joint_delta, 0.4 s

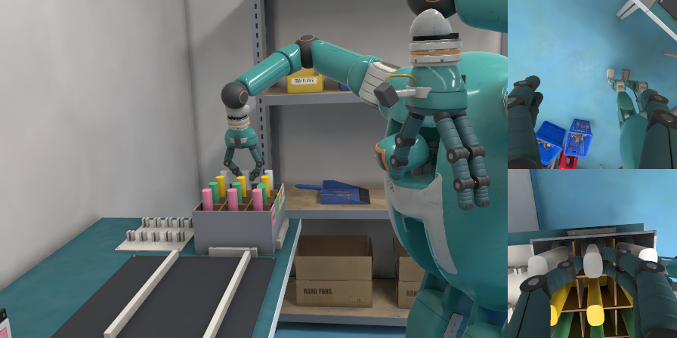R joints 117 105 -119 115 94 -82 -121, 331 -485 145, -14 -19 -97, -86 51 2, 20, tips 0 -19 145, 12 18 146, -12 19 146. L joints 90 99 -52 115 -66 104 -47, 359 357 316, 0 0 -100, 0 -100 0, 126, tips 0 75 145, 12 -74 147, -12 -74 147. Torso joints 468. Base. Camera 785 900 497, -32 -92 -23, -94 34 -5

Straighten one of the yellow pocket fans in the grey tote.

R508506510500506483496518t500490500i500509500m500509500 B500500500
